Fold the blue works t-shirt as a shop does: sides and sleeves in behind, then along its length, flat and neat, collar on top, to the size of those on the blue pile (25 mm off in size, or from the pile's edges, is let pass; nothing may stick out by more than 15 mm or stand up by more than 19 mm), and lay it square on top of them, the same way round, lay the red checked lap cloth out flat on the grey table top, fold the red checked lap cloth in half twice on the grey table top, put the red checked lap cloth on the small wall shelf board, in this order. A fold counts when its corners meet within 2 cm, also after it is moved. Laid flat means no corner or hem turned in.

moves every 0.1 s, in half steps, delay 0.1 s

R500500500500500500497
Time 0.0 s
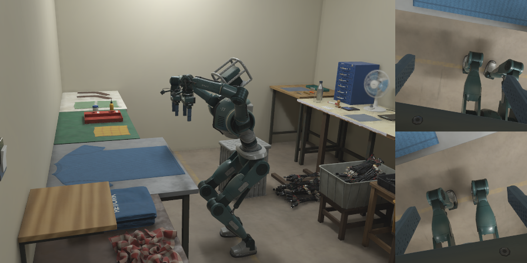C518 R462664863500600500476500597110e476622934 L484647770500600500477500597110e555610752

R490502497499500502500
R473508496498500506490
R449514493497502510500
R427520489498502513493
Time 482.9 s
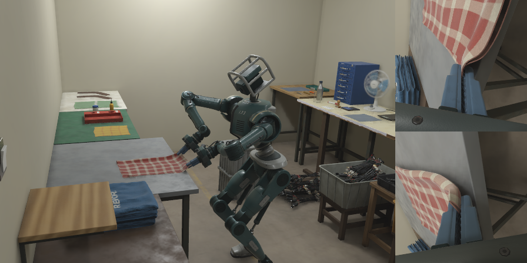C518 R470711788429567478563574521003e482637860 L485710741416547473545588515003e545664686

R490480497505500486500 L491480499507500476500
R490480497506500485500 L490480497507500476500
R487482498504500483500 L488482496507500476500
R487482498504500483500 L486484495506500475500
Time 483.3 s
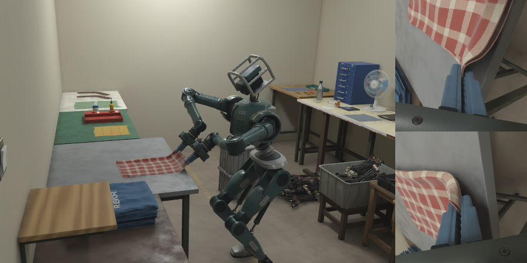C518 R468707788437575480571566524003e484632863 L483706741426563476560578520003e546658684

R487484498506500482500 L487486498506500475500
R485484497506500482500 L487486498507500476500e493472503
R485484497506500482500 L487484498507500476500
R487484498504500483500 L485484497507500476500
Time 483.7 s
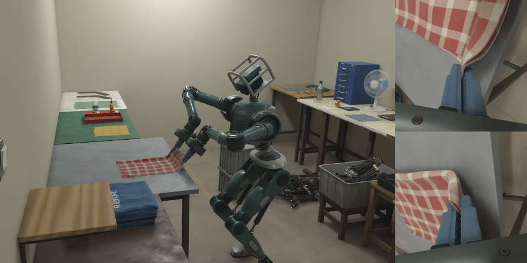C518 R465703787448584483579555526003e485629865 L480702740439577480573564524003e545652684

R487484498504500483500 L487486498507500476500
R487484498507500483500 L487484498507500476500
R485484497507500483500 L487484498507500476500
R487484498506500482500 L487484498507498476500
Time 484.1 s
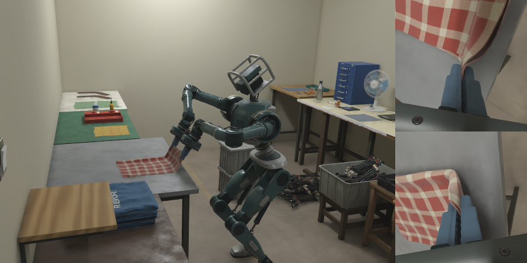C518 R462699787459590487586543528003e485628865 L477699740454588485583548527003e543648686

R490488500505500486500 L488488499506500482500
R493492500504500491500 L493490500504500488500
R497496498 L498496499502500494500
hold
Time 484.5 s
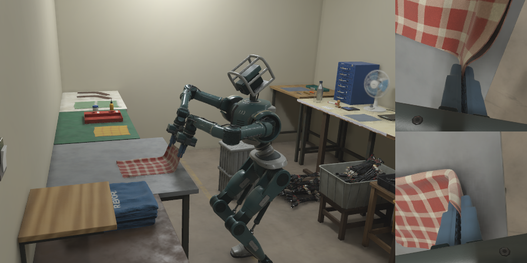C518 R459697786469595490590532530003e485627864 L475696739467594489589535529003e541646688

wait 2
L500500500
B501500500
B508500500
B521500500
